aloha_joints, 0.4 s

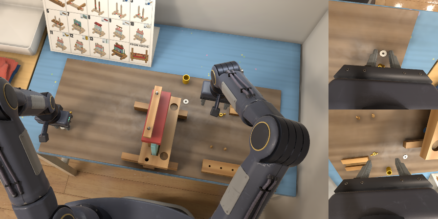R joints 0 48 6 84 -30 53 24, 543 -179 119, 0 1 -100, 2 100 1, 68. L joints 10 44 -22 109 -8 21 -17, 399 356 20, 0 0 -100, -1 100 0, 32. Torso joints 549. Base. Camera 110 -91 1166, 34 7 -94, 18 -98 -1
[0.166, 0.765, -0.391, 1.901, -0.143, 0.365, -0.299, 0.29, 0.008, 0.842, 0.098, 1.472, -0.523, 0.921, 0.418, 0.61, 0.549, 0.000, 0.000, 0.000]

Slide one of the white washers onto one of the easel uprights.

[0.169, 0.767, -0.390, 1.900, -0.143, 0.364, -0.299, 0.00, 0.008, 0.843, 0.098, 1.471, -0.523, 0.922, 0.418, 0.61, 0.549, 0.000, 0.000, 0.000]
